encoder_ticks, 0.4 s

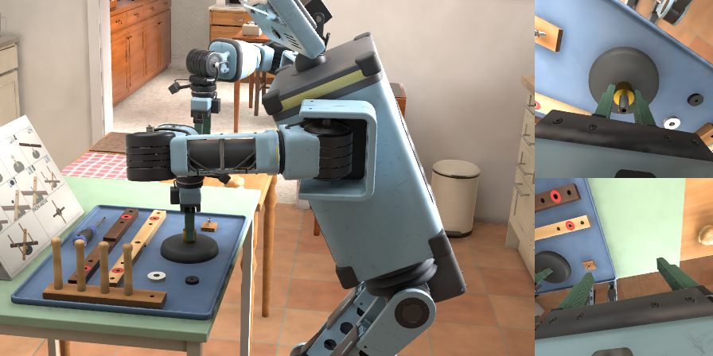R joints 132 66 -98 126 -80 92 -121, 399 -296 203, 0 0 -100, 0 -100 0, 110. L joints 113 14 -104 111 83 -77 112, 375 4 55, 0 0 -100, -24 97 0, 31. Torso joints 419. Base. Camera 46 1662 759, 8 -95 -32, -99 -10 4
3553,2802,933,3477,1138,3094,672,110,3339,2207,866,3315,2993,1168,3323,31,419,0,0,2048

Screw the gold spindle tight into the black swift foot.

3556,2802,935,3477,1140,3096,672,110,3367,2200,844,3317,3010,1191,2743,0,417,0,0,2048
